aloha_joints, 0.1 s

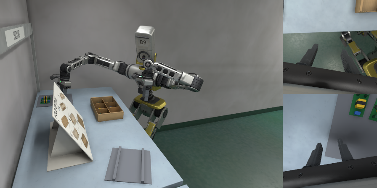R joints 115 57 -122 82 100 -73 26, 525 -390 77, 18 -3 -98, -8 -100 2, 40. L joints 117 57 -87 118 116 -105 20, 340 220 211, 0 0 -100, -71 -71 0, 60. Torso joints 299. Base. Camera 1182 757 615, -77 -52 -36, -59 80 9
[2.049, 0.999, -1.516, 2.065, 2.025, -1.840, 0.347, 0.55, 2.015, 0.996, -2.135, 1.429, 1.739, -1.272, 0.449, 0.36, 0.299, 0.000, 0.000, 0.000]

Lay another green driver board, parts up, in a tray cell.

[2.049, 0.999, -1.516, 2.064, 2.024, -1.840, 0.346, 0.55, 1.937, 0.926, -2.105, 1.153, 1.775, -1.275, 0.430, 0.36, 0.299, 0.000, 0.000, 0.000]
